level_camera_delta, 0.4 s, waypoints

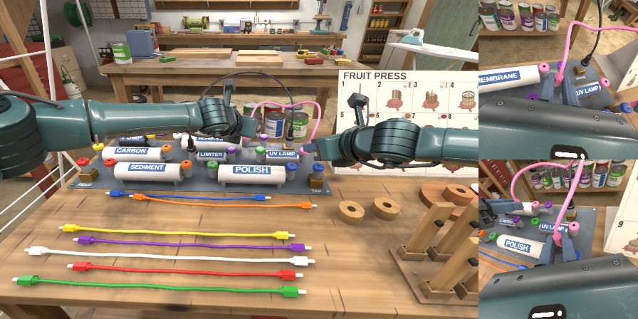R 180 279 484, -33 50 80, 92 1 38, 15. L 27 277 576, 39 51 77, 90 0 -45, 16. Base. Head 2 33. Camera 403, 0 55 84, 100 0 0

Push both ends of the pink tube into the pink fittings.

R506502531500500500485 L499503530500500500484 B500500500
